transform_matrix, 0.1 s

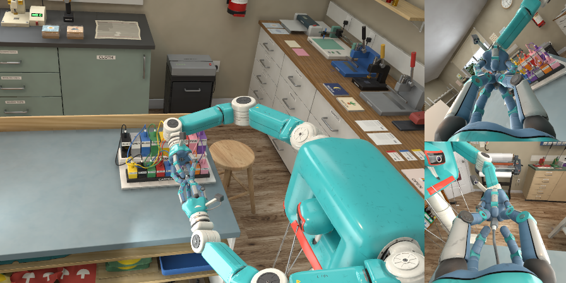R 430 -304 224, -8 97 -23, 72 -10 -69, 29, tips 0 -21 124, 21 0 123, 0 22 123, -22 0 123. L 426 -279 218, 8 -96 25, -100 -8 0, 5, tips 0 9 123, 6 0 122, 0 -10 123, -14 0 123. Base. Camera 710 752 1123, -26 -78 -56, -97 23 12
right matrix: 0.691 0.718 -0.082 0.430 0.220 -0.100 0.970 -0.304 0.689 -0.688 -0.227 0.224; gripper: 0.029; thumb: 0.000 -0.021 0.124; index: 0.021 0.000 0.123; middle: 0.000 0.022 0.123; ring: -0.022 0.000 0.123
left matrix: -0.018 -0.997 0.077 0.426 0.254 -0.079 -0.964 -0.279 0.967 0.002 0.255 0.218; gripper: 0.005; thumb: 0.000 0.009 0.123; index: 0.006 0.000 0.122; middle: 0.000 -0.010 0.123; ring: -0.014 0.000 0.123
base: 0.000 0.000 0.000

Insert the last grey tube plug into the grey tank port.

right matrix: 0.694 0.715 -0.082 0.429 0.215 -0.098 0.972 -0.303 0.687 -0.692 -0.222 0.223; gripper: 0.020; thumb: 0.000 -0.015 0.124; index: 0.015 0.000 0.123; middle: 0.000 0.017 0.123; ring: -0.017 0.000 0.123
left matrix: -0.018 -0.997 0.077 0.426 0.255 -0.079 -0.964 -0.279 0.967 0.003 0.256 0.218; gripper: 0.000; thumb: -0.001 -0.002 0.117; index: -0.006 0.000 0.115; middle: -0.003 0.006 0.114; ring: 0.004 0.000 0.112
